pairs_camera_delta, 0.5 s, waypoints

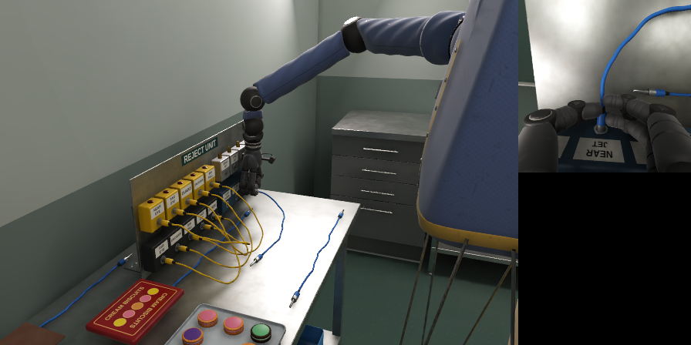R -23 77 1653, 0 93 36, -37 33 -87, 2, tips 0 -15 158, 15 6 160, -15 12 159. Base. Camera 689, -2 -94 -35

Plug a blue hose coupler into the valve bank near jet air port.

position x=+4 y=+0 z=-3 rotation rx=+0.0 ry=-0.1 rz=+0.1 grip=-2 thumb thumb_x=+0 thumb_y=+6 thumb_z=-3 index index_x=+0 index_y=-5 index_z=-3 middle middle_x=+0 middle_y=-5 middle_z=-2 | base forward=+0 left=+0 turn_left=+0.1
